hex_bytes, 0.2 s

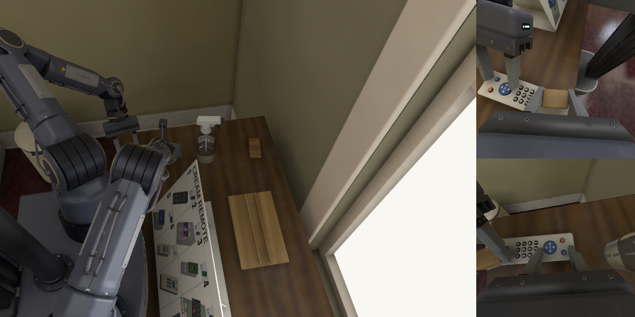R -177 1030 709, -8 81 58, 99 0 13, 50. L -295 1021 688, 24 79 -57, -92 1 -39, 47. Base. Camera 1069, 6 83 56, 100 -7 0

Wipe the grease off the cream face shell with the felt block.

8008008008008008008A777A7E1797800800800A81800800800
